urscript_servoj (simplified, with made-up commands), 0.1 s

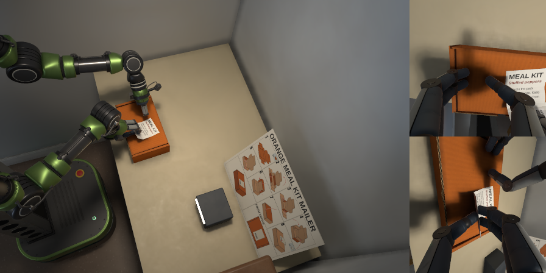R joints -30 -2 92 2 -92 24, 480 -23 895, 61 9 -79, 79 8 61, 0, tips 0 -6 144, 12 6 146, -12 6 146. L joints -9 16 67 39 -80 90, 546 79 871, 1 2 -100, -4 -100 -2, 29, tips 0 22 144, 12 -23 146, -12 -24 146. Torso joints 786. Base. Camera 406 -577 2106, 24 33 -91, 91 -40 10
right: servoj([-0.5236, -0.0338, 1.6090, 0.0340, -1.5989, 0.4104])
right: rq_move(255)
right: set_thumb([0.000, -0.006, 0.144])
right: set_index([0.012, 0.006, 0.146])
right: set_middle([-0.012, 0.006, 0.146])
left: servoj([-0.1588, 0.2746, 1.1680, 0.6889, -1.3936, 1.5747])
left: rq_move(196)
left: set_thumb([0.000, 0.022, 0.144])
left: set_index([0.012, -0.023, 0.146])
left: set_middle([-0.012, -0.024, 0.146])
set_torso([0.786])
set_base([0.000, 0.000, 0.0000])

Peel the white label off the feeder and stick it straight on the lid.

right: servoj([-0.5227, -0.0324, 1.6115, 0.0343, -1.6032, 0.4095])
right: rq_move(254)
right: set_thumb([0.000, 0.008, 0.137])
right: set_index([0.012, -0.007, 0.140])
right: set_middle([-0.012, -0.005, 0.140])
left: servoj([-0.1600, 0.2769, 1.1580, 0.6886, -1.3900, 1.5734])
left: rq_move(189)
left: set_thumb([0.000, 0.025, 0.145])
left: set_index([0.012, -0.025, 0.147])
left: set_middle([-0.012, -0.024, 0.147])
